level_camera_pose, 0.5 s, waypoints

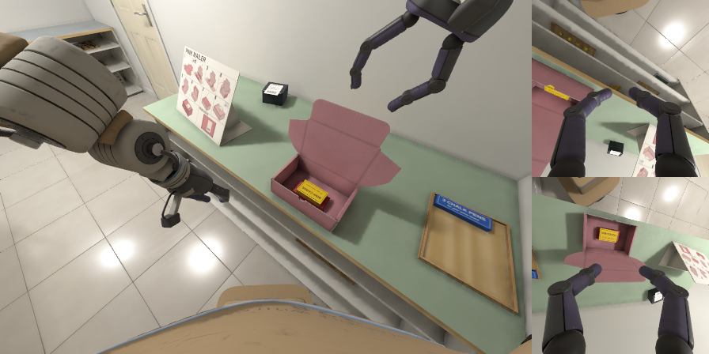R 186 140 297, -22 96 19, -83 -29 47, 55, tips 0 -36 146, 0 36 146. L -128 372 233, 18 95 25, -98 16 11, 24, tips 0 21 146, 0 -20 147. Base. Head -2 51. Camera 524, 0 78 63, 100 0 0
R546535324478596519417471547055t500500500i500500500 L468593308518595525402516511024t500500500i500500500 B500500500 E500500

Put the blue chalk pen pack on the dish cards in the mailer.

R573535334479595521448470580056 L468593308518595526402516512025
